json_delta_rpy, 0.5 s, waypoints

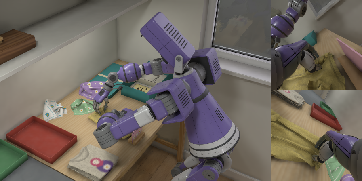R 605 1 28, 0 0 -100, 34 94 0, 28, tips 15 25 124, 21 69 125, 4 68 125, -12 65 121. L 387 11 30, 4 -34 -94, -7 94 -34, 29, tips 15 -25 124, 21 -69 125, 4 -69 125, -12 -65 121. Base. Camera -459 1295 1281, 44 -70 -55, -85 -53 0

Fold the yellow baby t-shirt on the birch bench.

{"right": {"position": {"x": -0.5, "y": 4.6, "z": -2.2}, "rotation": {"roll": 0.1, "pitch": 0.0, "yaw": 0.4}, "grip": 0.28, "thumb": {"thumb_x": 0.1, "thumb_y": 0.5, "thumb_z": 0.2}, "index": {"index_x": 0.6, "index_y": -0.9, "index_z": -0.1}, "middle": {"middle_x": 0.1, "middle_y": 0.3, "middle_z": 0.1}, "ring": {"ring_x": -0.2, "ring_y": 2.5, "ring_z": 0.3}}, "left": {"position": {"x": -0.1, "y": 3.8, "z": -1.5}, "rotation": {"roll": 1.8, "pitch": 0.2, "yaw": 0.0}, "grip": 0.28, "thumb": {"thumb_x": -0.1, "thumb_y": -0.6, "thumb_z": 0.2}, "index": {"index_x": 0.0, "index_y": 1.1, "index_z": -0.2}, "middle": {"middle_x": 0.5, "middle_y": 0.1, "middle_z": 0.2}, "ring": {"ring_x": -0.2, "ring_y": -2.4, "ring_z": 0.2}}, "base": {"forward": 0.4, "left": -0.2, "turn_left": 0.0}}
